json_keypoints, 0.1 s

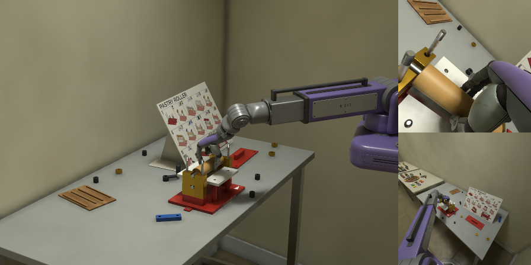R 618 350 981, -1 -5 -100, 98 -18 0, 35, tips 15 21 122, 24 70 123, 6 70 123, -7 29 64, -17 31 56. Base. Camera -39 2283 1800, 32 -89 -32, -94 -34 1
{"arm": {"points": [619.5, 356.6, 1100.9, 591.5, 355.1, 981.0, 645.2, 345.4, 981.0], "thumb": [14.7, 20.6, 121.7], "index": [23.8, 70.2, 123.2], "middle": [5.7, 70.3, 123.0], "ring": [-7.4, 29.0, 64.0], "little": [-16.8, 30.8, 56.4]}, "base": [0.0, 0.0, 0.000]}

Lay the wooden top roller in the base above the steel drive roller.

{"arm": {"points": [619.5, 356.6, 1101.5, 591.1, 355.2, 981.7, 645.7, 345.4, 981.7], "thumb": [14.6, 20.2, 121.5], "index": [23.3, 71.0, 123.0], "middle": [5.9, 71.0, 122.8], "ring": [-8.5, 29.1, 63.9], "little": [-17.8, 30.8, 56.4]}, "base": [0.0, -0.1, 0.000]}
